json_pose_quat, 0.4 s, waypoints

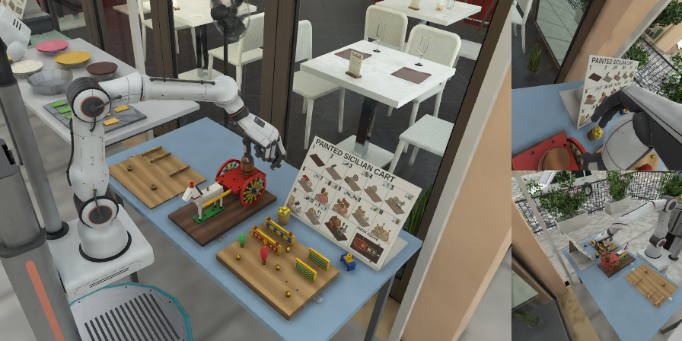R 611 -140 188, -1 1 -100, 66 -75 -1, 64, tips 21 24 177, 34 109 178, 9 109 178, -14 57 94, -30 55 84. Base. Camera -170 -1114 1048, 50 64 -59, 80 -59 3
{"arm": {"position": [0.611, -0.140, 0.188], "rotation": [0.005, -0.937, -0.350, 0.003], "gripper": 0.064, "thumb": [0.021, 0.024, 0.177], "index": [0.034, 0.109, 0.178], "middle": [0.009, 0.109, 0.178], "ring": [-0.014, 0.057, 0.094], "little": [-0.030, 0.055, 0.084]}, "base": [0.000, 0.000, 0.000]}

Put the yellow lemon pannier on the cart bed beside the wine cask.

{"arm": {"position": [0.623, -0.257, 0.103], "rotation": [0.003, -0.926, -0.378, 0.000], "thumb": [0.021, 0.023, 0.177], "index": [0.034, 0.110, 0.178]}}
